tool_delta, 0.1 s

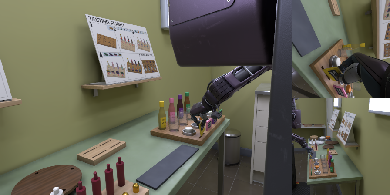R 213 250 734, 30 85 43, -82 0 57, 0, tips 12 32 105, 22 43 106, 5 46 105, -8 35 47, -18 35 42. Base. Camera 1178, -1 18 98, 100 4 0

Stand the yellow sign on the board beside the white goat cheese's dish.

R502500503498500507501t504519492i495490495m499492496r500500500l500500500 B500500500
